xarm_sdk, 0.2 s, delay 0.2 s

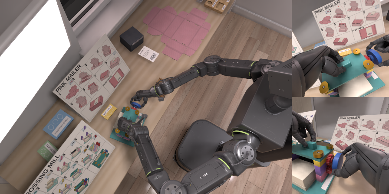R 582 177 77, 7 70 -71, 94 19 29, 30, tips 13 11 104, 12 70 105, 6 38 53, -9 36 47, -18 35 42. L 563 291 119, 7 -34 -94, -98 -20 0, 10, tips 12 -29 104, 19 -51 105, 5 -51 105, -9 -36 47, -18 -35 43. Base. Camera 339 505 1178, 19 -34 -92, -84 -53 2
right.set_servo_cartesian([582.3, 176.7, 77.3, 157.7, -40.3, 116.4])
right.set_gripper_position(320)
right.move_thumb(12.9, 11.1, 104.1)
right.move_index(12.3, 69.9, 104.6)
right.move_middle(5.6, 38.0, 53.0)
right.move_ring(-8.7, 35.8, 46.6)
right.move_little(-18.3, 34.9, 42.5)
left.set_servo_cartesian([563.3, 290.5, 119.2, 179.8, -20.2, -78.4])
left.set_gripper_position(101)
left.move_thumb(11.8, -28.7, 103.7)
left.move_index(19.4, -50.6, 105.3)
left.move_middle(4.8, -51.2, 104.8)
left.move_ring(-8.8, -36.2, 47.0)
left.move_little(-18.3, -35.2, 42.7)
base.move(0.0, 0.0, 0.0)

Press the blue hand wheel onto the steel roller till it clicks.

right.set_servo_cartesian([580.5, 183.1, 78.6, 157.5, -40.4, 116.7])
right.set_gripper_position(162)
right.move_thumb(17.1, 49.9, 90.4)
right.move_index(18.2, 25.6, 88.2)
right.move_middle(5.7, 38.0, 52.9)
right.move_ring(-8.8, 36.0, 46.3)
right.move_little(-17.8, 34.4, 42.9)
left.set_servo_cartesian([562.8, 291.3, 119.1, 179.8, -20.0, -78.3])
left.set_gripper_position(0)
left.move_thumb(17.7, -64.7, 81.8)
left.move_index(15.9, -27.7, 93.5)
left.move_middle(3.9, -34.9, 96.1)
left.move_ring(-9.1, -35.6, 46.5)
left.move_little(-17.9, -35.1, 42.7)
